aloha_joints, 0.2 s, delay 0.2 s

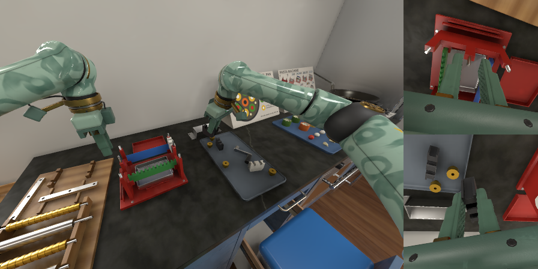R joints 104 34 -81 85 120 -103 47, 602 -156 1067, 26 18 -95, -59 81 -1, 16. L joints 109 35 -81 88 150 -134 31, 518 184 1096, -4 0 -100, 97 26 -4, 22. Torso joints 294. Base. Head -12 34. Camera 170 -19 1348, 81 -18 -57, -21 -98 0
[1.910, 0.606, -1.417, 1.542, 2.626, -2.347, 0.538, 0.20, 1.813, 0.598, -1.406, 1.477, 2.092, -1.789, 0.813, 0.15, 0.294, 0.000, 0.000, 0.000, -0.215, 0.600]

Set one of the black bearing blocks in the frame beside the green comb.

[1.910, 0.607, -1.417, 1.543, 2.625, -2.346, 0.538, 0.20, 1.976, 0.455, -1.510, 1.610, 2.154, -1.812, 1.312, 0.00, 0.294, 0.000, 0.000, 0.000, -0.214, 0.600]
